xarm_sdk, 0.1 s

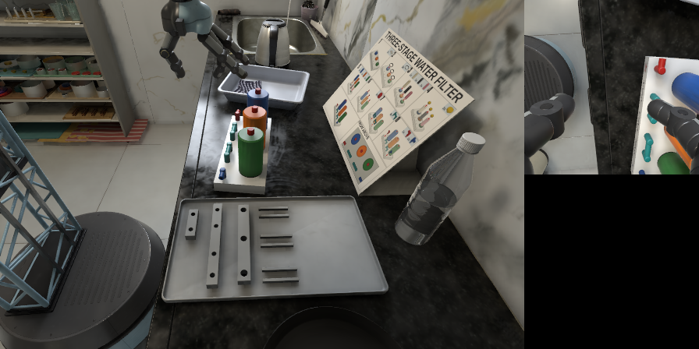R 534 132 189, 6 12 -99, 99 -16 4, 74, tips 0 -50 176, 30 125 157, 0 48 178, -30 123 159. Base. Camera 618 -618 516, 9 72 -69, 99 -10 3
arm.set_servo_cartesian([533.8, 132.3, 189.1, 177.8, -7.5, 81.3])
arm.set_gripper_position(414)
arm.move_thumb(0.0, -49.7, 175.7)
arm.move_index(30.3, 124.8, 156.5)
arm.move_middle(0.0, 47.9, 177.9)
arm.move_ring(-30.3, 122.7, 158.9)
base.move(0.0, 0.0, 0.0)

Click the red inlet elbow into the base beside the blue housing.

arm.set_servo_cartesian([524.2, 125.6, 207.9, 179.0, -3.8, 100.7])
arm.set_gripper_position(419)
arm.move_thumb(0.0, -50.7, 175.7)
arm.move_middle(0.0, 48.1, 178.0)
arm.move_ring(-30.3, 125.2, 156.4)
